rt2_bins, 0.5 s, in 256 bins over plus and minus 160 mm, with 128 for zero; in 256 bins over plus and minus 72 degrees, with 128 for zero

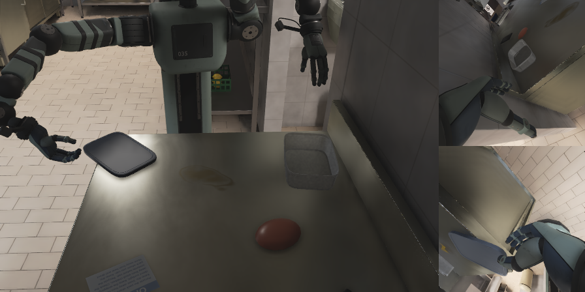R 535 -393 887, 25 97 0, 0 1 -100, 30, tips 12 18 104, 18 61 105, 3 61 105, -11 61 102. L 482 288 1013, 0 0 -100, -100 0 0, 81, tips 13 10 103, 18 -89 104, 3 -89 105, -11 -90 102. Camera 1465 -193 1471, -81 18 -55, 21 98 0

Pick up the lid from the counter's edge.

0 134 157 128 128 129 128 177 128 130 127 128 126 128 128 126 128 128 126 128 128 128 128 128 128 128 0 128 128 128 128 128 128 128 128 128 128 128 128
